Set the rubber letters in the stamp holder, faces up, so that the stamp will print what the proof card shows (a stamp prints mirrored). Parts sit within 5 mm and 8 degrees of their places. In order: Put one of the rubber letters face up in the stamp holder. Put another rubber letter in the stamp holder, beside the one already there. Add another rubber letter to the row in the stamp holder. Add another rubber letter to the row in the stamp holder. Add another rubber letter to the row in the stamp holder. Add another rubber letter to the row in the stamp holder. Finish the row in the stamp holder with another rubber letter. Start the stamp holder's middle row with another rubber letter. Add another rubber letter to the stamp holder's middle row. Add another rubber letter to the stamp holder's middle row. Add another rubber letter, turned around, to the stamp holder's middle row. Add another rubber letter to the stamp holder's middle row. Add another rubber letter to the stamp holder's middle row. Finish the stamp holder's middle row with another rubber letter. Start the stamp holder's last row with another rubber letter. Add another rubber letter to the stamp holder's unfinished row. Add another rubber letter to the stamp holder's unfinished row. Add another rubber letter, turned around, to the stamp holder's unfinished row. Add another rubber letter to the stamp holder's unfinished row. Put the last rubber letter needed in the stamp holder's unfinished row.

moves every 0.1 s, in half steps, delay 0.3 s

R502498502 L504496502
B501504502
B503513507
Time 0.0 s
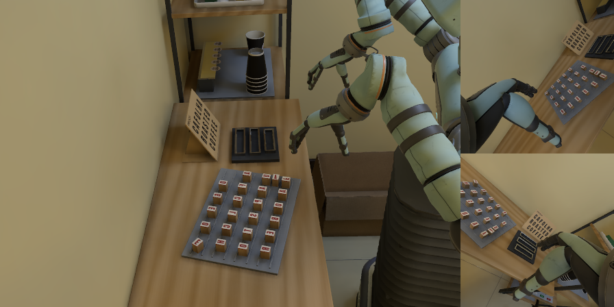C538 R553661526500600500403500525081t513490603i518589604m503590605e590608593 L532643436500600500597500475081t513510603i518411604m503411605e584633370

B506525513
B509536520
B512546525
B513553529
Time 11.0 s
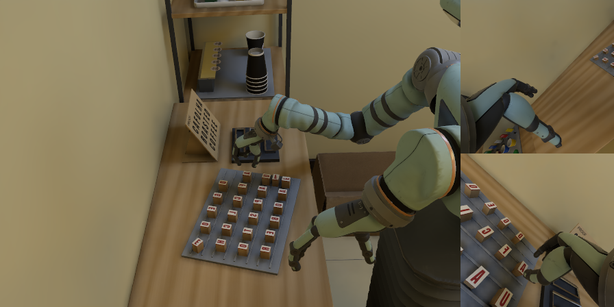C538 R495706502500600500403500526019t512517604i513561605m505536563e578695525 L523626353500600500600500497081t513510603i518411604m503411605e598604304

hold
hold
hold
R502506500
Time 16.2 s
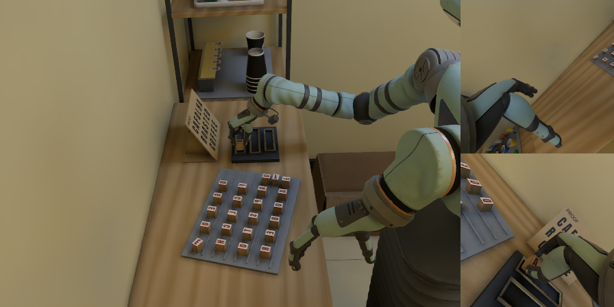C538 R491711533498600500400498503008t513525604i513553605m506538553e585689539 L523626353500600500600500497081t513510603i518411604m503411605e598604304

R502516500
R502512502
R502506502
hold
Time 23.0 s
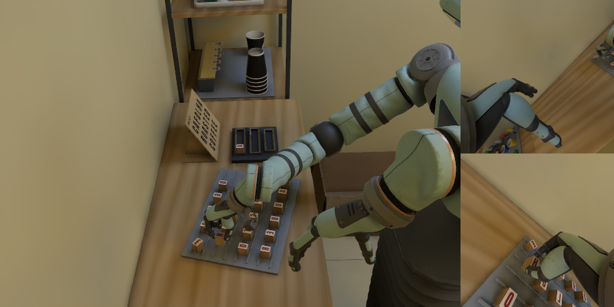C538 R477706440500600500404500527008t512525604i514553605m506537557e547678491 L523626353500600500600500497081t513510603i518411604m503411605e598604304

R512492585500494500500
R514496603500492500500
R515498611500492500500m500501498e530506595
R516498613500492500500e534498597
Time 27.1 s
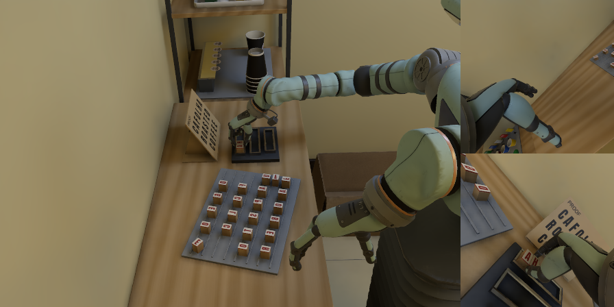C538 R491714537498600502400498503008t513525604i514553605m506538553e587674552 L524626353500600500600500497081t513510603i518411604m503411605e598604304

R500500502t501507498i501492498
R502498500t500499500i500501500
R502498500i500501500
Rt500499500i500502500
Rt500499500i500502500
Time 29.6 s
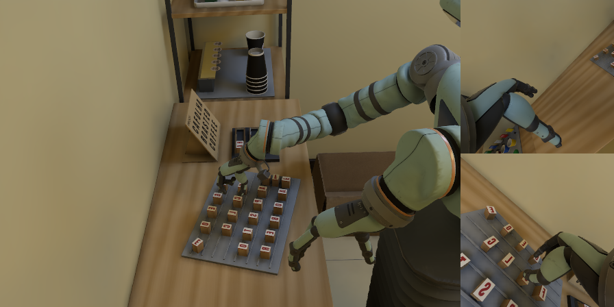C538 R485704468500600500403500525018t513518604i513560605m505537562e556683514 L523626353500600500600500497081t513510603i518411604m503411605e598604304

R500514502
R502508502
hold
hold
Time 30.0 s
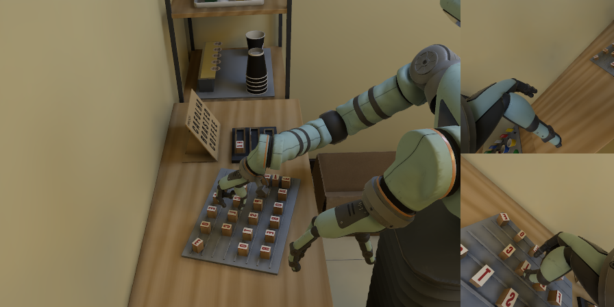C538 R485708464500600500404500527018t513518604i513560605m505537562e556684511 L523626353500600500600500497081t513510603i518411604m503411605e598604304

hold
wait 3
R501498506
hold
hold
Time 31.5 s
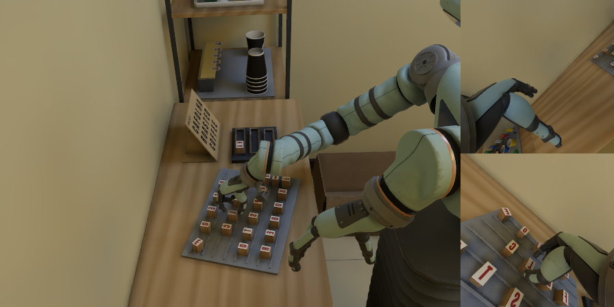C538 R485713464500600500404500527018t513518604i513560605m505537562e557685512 L523626353500600500600500497081t513510603i518411604m503411605e598604304

hold
hold
R502498502t500502500i500497500
Rt500504500i500495500
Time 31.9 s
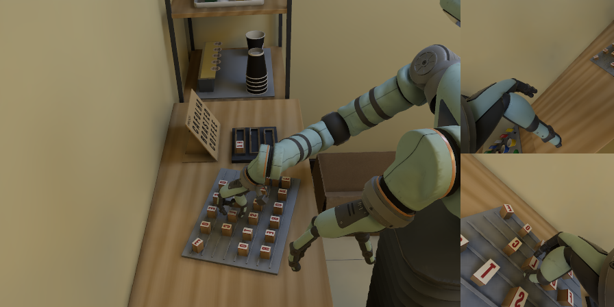C538 R485715464500600500404500527017t513518604i513560605m505537562e557686512 L523626353500600500600500497081t513510603i518411604m503411605e598604304

Ri500495500
R502498502t500503501i500495500
Rt500503501i500495500
Rt499504500i500494500
R502492502t500502499i500498499
R502484502t501512497i502488496m500500499
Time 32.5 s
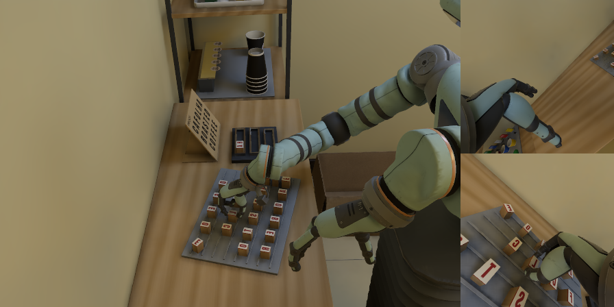C538 R485715464500600500404500527012t513522605i513555606m505537562e557686512 L523626353500600500600500497081t513510603i518411604m503411605e598604304

R502468502t502523492i504478491m500500497
R502454502t503529487i505472486
R503450506t503528488m500500497e486486502
R502454516500498500500t504528488i503472486m500500497
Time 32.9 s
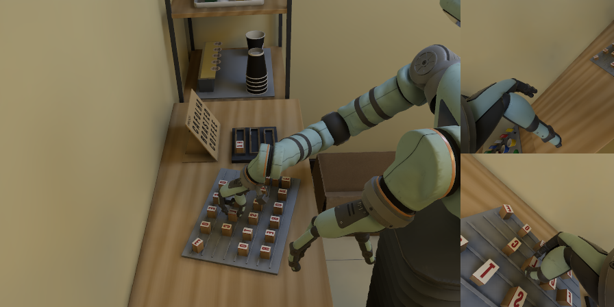C538 R485713464500600500404500527009t513523605i513553605m505537562e557685512 L523626353500600500600500497081t513510603i518411604m503411605e598604304

R503466538500496500500
R507482562500494500500t505528488m500500497
R509492592500492500500
R509496612500490500500
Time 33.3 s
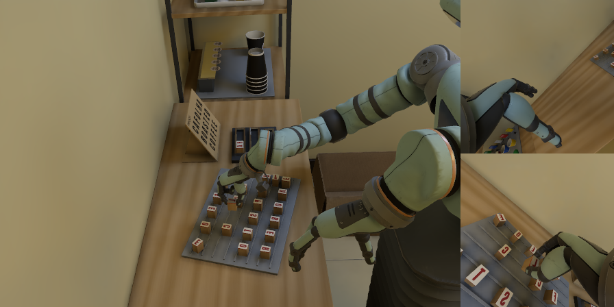C538 R485703467500600500403500526008t512525604i514553605m505537558e556683515 L523626353500600500600500497081t513510603i518411604m503411605e598605304

R510498620500490500500m500500498
R511498622500490500500
R511498622500488500500
R510496620500488500500m500501498
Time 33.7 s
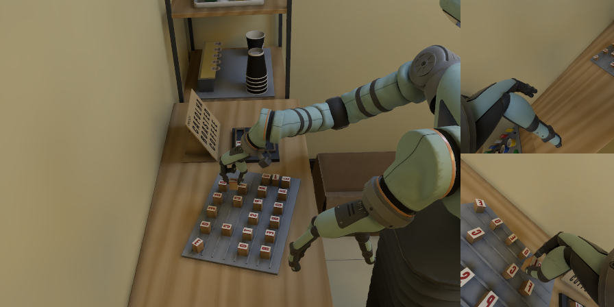C538 R487702488500600500402500520008t513524604i513553605m505537555e565680533 L523626353500600500600500497081t513510603i518411604m503411605e598605304

R510496620502490500500
R510498620502490500500
R509498612500490500500
R508498598500492500500
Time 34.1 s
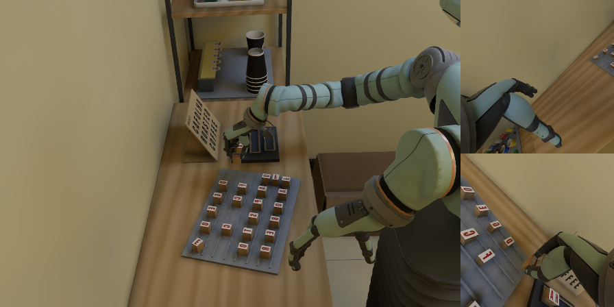C538 R489702514500600500401500511008t513524604i513553605m505538553e577674548 L523626353500600500600500497081t513510603i518411604m503411605e598605304

R507500572502494500500
R505504544502496500500
R505508522
R503512506
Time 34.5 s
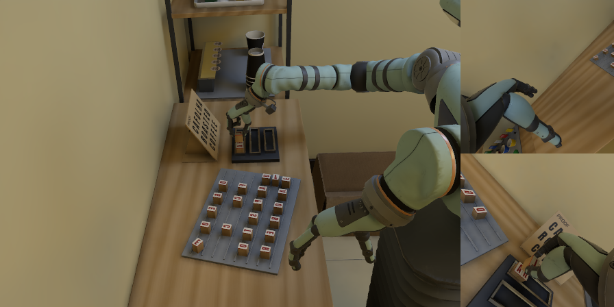C538 R491702538500600500400500504008t513524604i513553605m505538552e585669555 L523625353500600500600500497081t513510603i518411604m503411605e598605304

R502510500
R502506500
hold
hold
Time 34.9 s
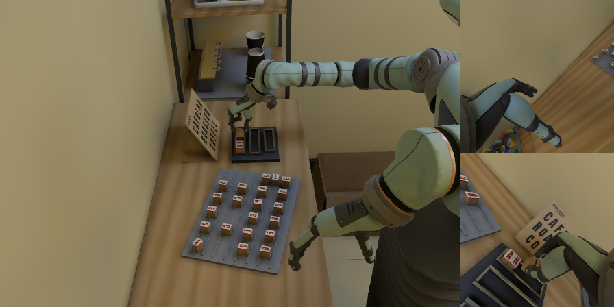C538 R491704542500600500400500503008t513524604i513553605m505538552e586669555 L523626353500600500600500497081t513510603i518411604m503411605e598604304

hold
hold
R502496498
R502496496
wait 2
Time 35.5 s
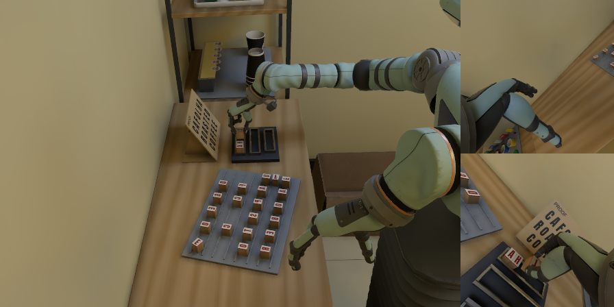C538 R491705542500600500400500503008t513524604i513553605m505538552e586670555 L523626353500600500600500497081t513510603i518411604m503411605e598604304

hold
R502500500498500504500
R500502500499502506500
R502508500500502504500
R502514500
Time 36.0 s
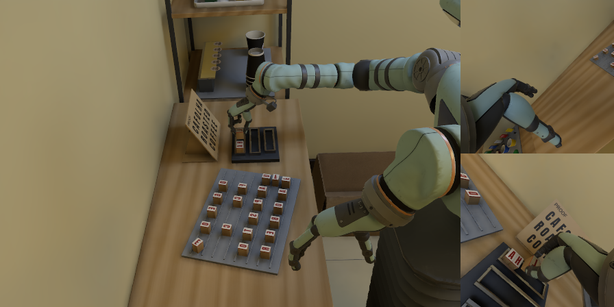C538 R491705542500600500400500503008t513524604i513553605m505538552e587670555 L523626353500600500600500497081t513510603i518411604m503411605e598604304

R502518498
R501518494
R502518496
R502516498
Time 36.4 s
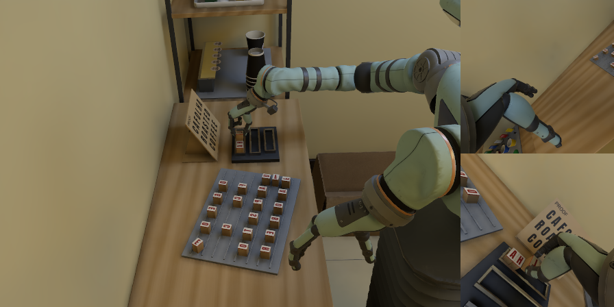C538 R491708541497600500400497504008t513524604i513553605m505538552e587672554 L523625353500600500600500497081t513510603i518411604m503411605e598604304

R502514500
R502516500
R500512500
R500508500t505528488
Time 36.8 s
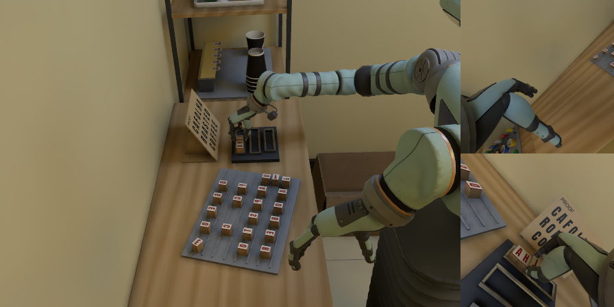C538 R491712541497600500400497504008t513524604i513552605m505538552e588674553 L523625353500600500600500497081t513510603i518411604m503411605e598604304

hold
hold
hold
R502502500t503515495i502485495
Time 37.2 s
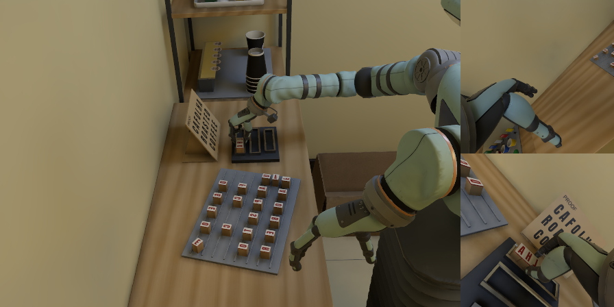C538 R491714541497600500400497504008t513525604i513552605m505538552e588675552 L524626353500600500600500497081t513510603i518411604m503411605e598604304

R502500500t500501500i500500501
R502498500t500499500i500501500
R502496500t500499500i500501500
Rt500498500i500501499
Rt500498500i500502500
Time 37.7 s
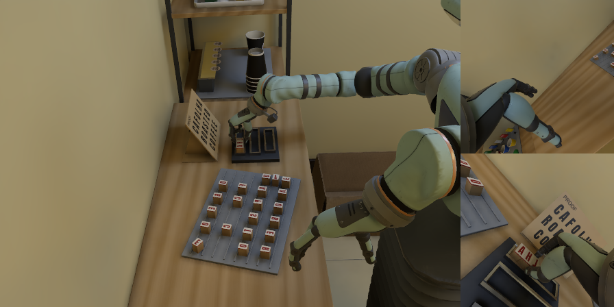C538 R491714541498600500400498504011t513523604i513554606m505538552e588675552 L523626353500600500600500497081t513510603i518411604m503411605e598604304

R502490500500500498500t500495500i500506500m500499504
R502484500500500496500t500496500i500505500m500499505
R500470500t500498500m500500505
R502460496500502498500m500500505
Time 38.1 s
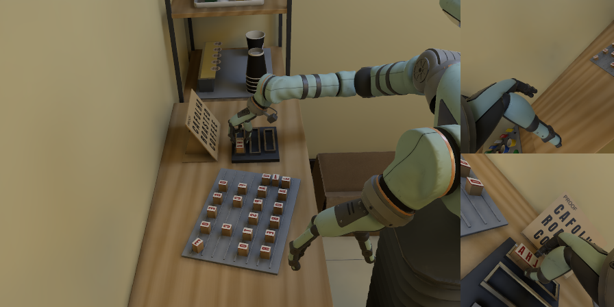C538 R491714541498600500400498504014t513521604i513556606m505538552e587674553 L523625353500600500600500497081t513510603i518411604m503411605e598604304

R506460485m500500505
R513466470500502500500m500500502
R522478447500504500500m500500502
R527490426500506500500
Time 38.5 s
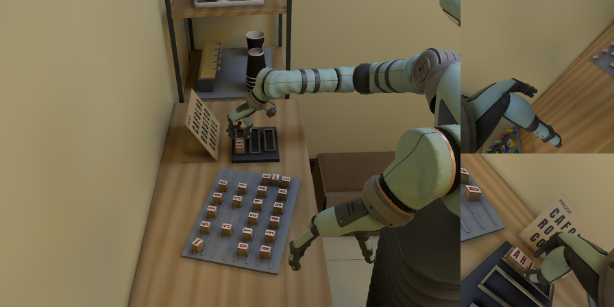C538 R491707540500600500400500504019t512518604i513561605m505537559e586671554 L523625353500600500600500497081t513510603i518411604m503411605e598604304

R533496409498508500500
R536498399498508500500m500500501e489530475
R536498397500508498500
R536496399500508498500
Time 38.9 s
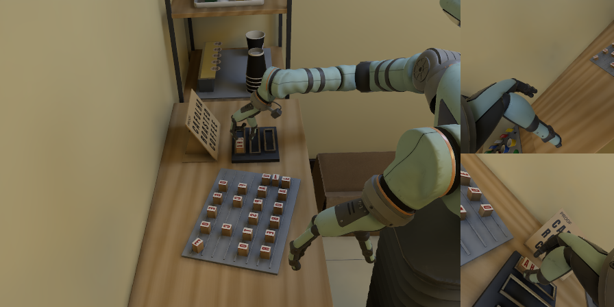C538 R495704527500600500400499508018t512518604i513561605m505537562e586672553 L523625353500600500600500497081t513510603i518411604m503411605e598604304

R538498399498510500500
R538498397498510500500
R538498399500508498500
R536498401500508498500
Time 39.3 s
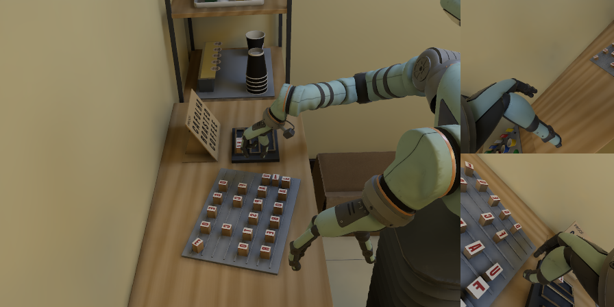C538 R503704504499600500401499515018t512518604i513561605m505537562e581680546 L523626353500600500600500497081t513510603i518411604m503411605e598604304

R533498407500508500500
R530498418500506500500
R523504441500504498500
R516510464500504498500
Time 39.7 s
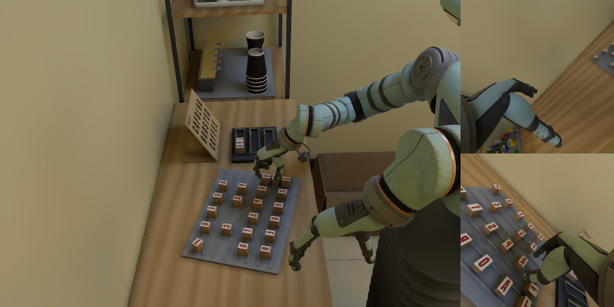C538 R511704481500600500402500522018t512518604i513561605m505537562e574688531 L523626353500600500600500497081t513510603i518411604m503411605e598604304

R508516483
R504518498
R502514502
R502508502
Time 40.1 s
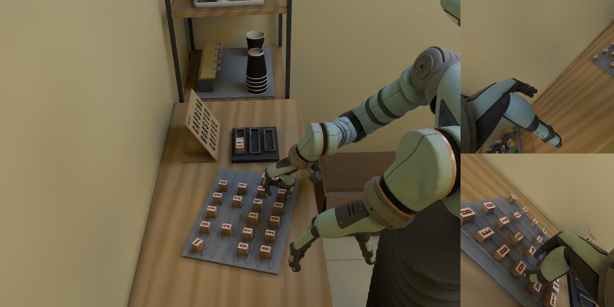C538 R515706469500600500403500525018t512518604i513561605m505537562e572693522 L523626353500600500600500497081t513510603i518411604m503411605e598604304

hold
hold
hold
hold
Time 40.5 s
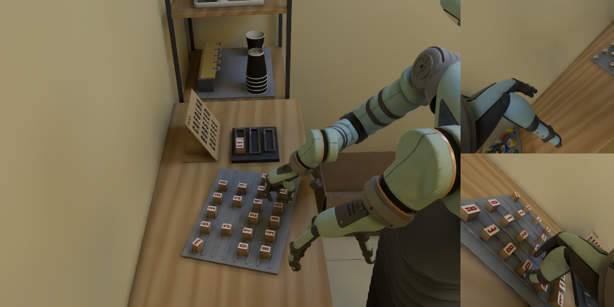C538 R515709469500600500403500525018t512518604i513561605m505537562e573693523 L523626353500600500600500497081t513510603i518411604m503411605e598604304

hold
R500498504
hold
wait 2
R502504502498502500500
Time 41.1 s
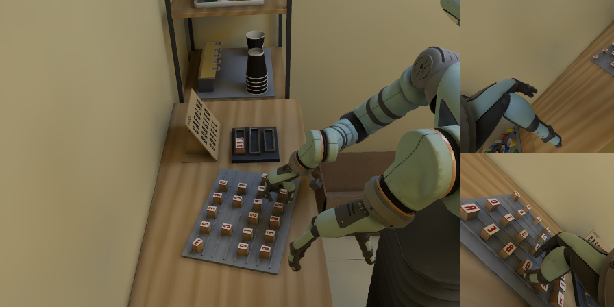C538 R515709469500600500403500525018t512518604i513561605m505537562e573693523 L523626353500600500600500497081t513510603i518411604m503411605e598604304

R502512502498504500500
R502518502500504502500
R500520502
R500514502500500500500
R502508502
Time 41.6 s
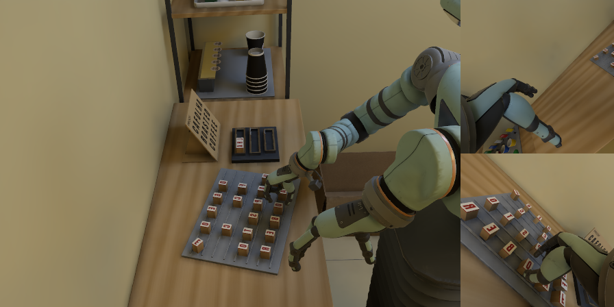C538 R515711469500600500404500527018t512518604i513561605m505537562e574693523 L523626353500600500600500497081t513510603i518411604m503411605e598604304

R502504502
hold
hold
R502496500
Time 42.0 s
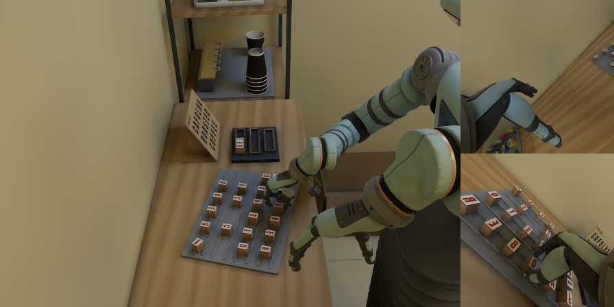C538 R515715469500600500404500527018t512518604i513561605m505537562e575693524 L523626353500600500600500497081t513510603i518411604m503411605e598604304

hold
Rt500503500i500497500
R502498502t500505500i500495500
R502500502t500505500i500495500
Rt500505500i500494500
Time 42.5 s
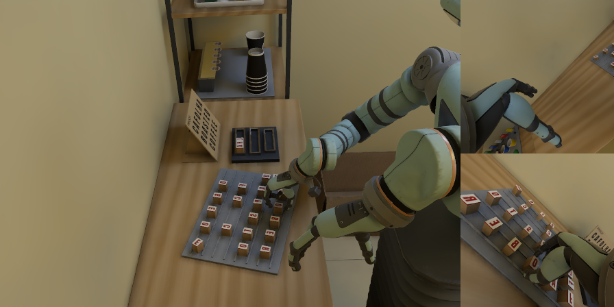C538 R515715469500600500404500527018t513518604i513560605m505537562e575693524 L523626353500600500600500497081t513510603i518411604m503411605e598604304

Rt500504500i500494500
Rt500500499i500498500
R502496502t501510497i502489496m500500499
R502492502t502521492i504479491m500500497
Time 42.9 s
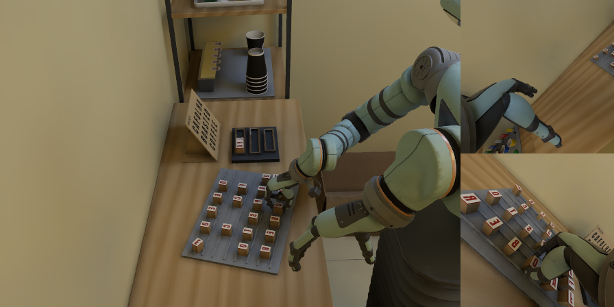C538 R515715469500600500404500527011t513523605i513555606m505537562e575693524 L523626353500600500600500497081t513510603i518411604m503411605e598604304

R502486502t503529488i505473487
R502470502m500500497
R502454502m500500497e486500488
R501448506e484498488
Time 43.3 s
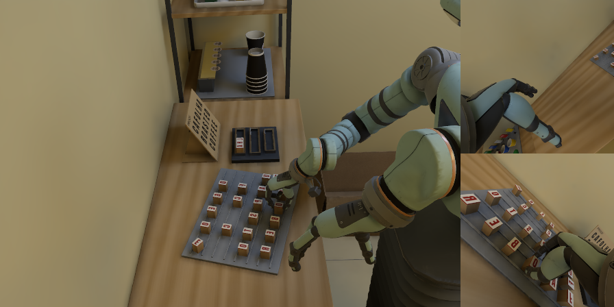C538 R515714469500600500404500527008t512524604i515553605m505537560e575694524 L523626353500600500600500497081t513510603i518411604m503411605e598604304

R498452514t505528488m500500497
R490468535500496500500
R481484561500494500500
R475492590500492500500m500500498
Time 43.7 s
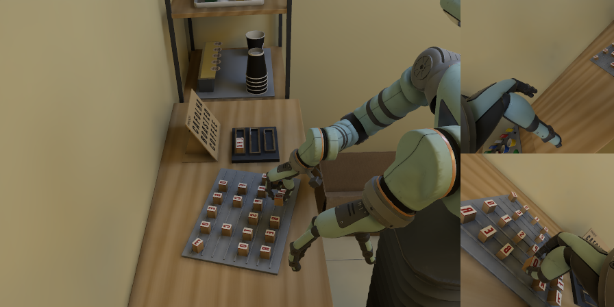C538 R515705470500600500404500527008t511524604i513552605m505537557e572693522 L523626353500600500600500497081t513510603i518411604m503411605e598604304

R469496609500490500500
R466498617500488502500
R464498619500488502500m500501499
R464496619500488502500
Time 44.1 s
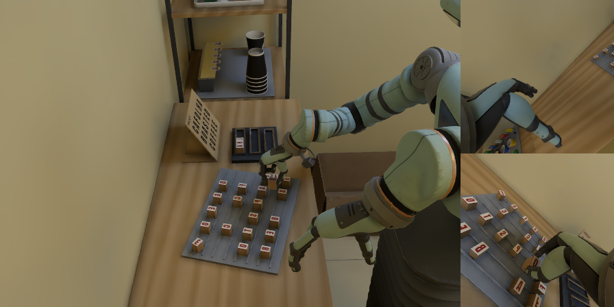C538 R510702486500600500403500522008t512524604i513552605m505537555e577685537 L523626353500600500600500497081t513510603i518411604m503411605e598605304

R464496619500488500500
R464496619502490500500
R464498617502490502500
R467498609500490502500
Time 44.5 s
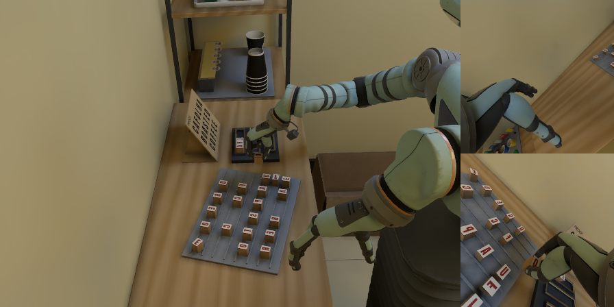C538 R502702512500600499401500513008t512524604i513552605m505538553e586676551 L523626353500600500600500497081t513510603i518411604m503411605e598605304

R473498596500490502500
R480500569502492502500
R489504542
R494510521
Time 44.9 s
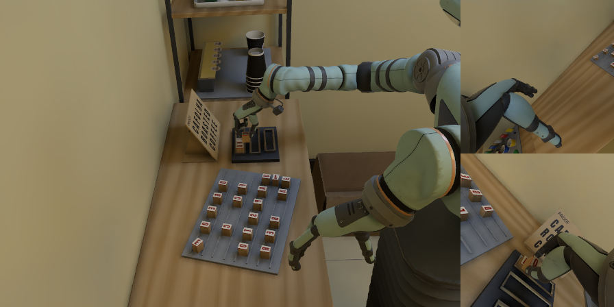C538 R494702538500600499400500505008t512524604i513552605m505538553e588669555 L523626353500600500600500497081t513510603i518411604m503411605e598605304

R499512506
R502508498
R504504498
hold
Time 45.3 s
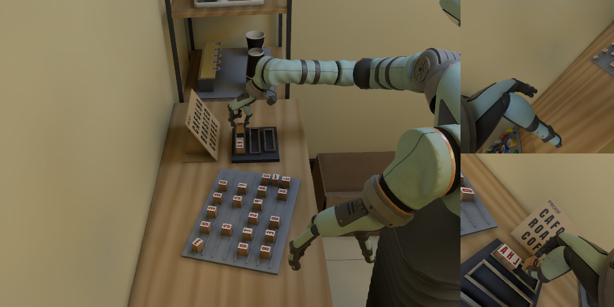C538 R491704546500600500400500502008t512524604i513552605m505538553e587670555 L523626353500600500600500497081t513510603i518411604m503411605e598604304

R502498500
hold
hold
hold
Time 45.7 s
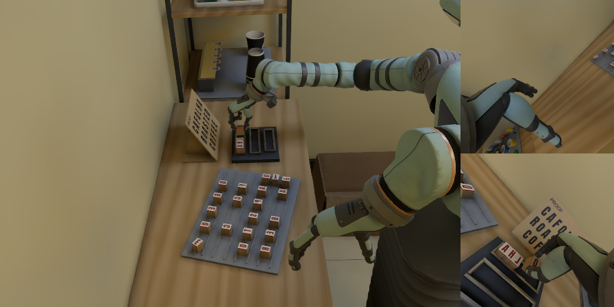C538 R491705546500600500400500503008t512524604i513552605m505538553e587670555 L523626353500600500600500497081t513510603i518411604m503411605e598604304

hold
R502496498
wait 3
R502500498500502502500
R500504498498504504500
R500510500
R502514500
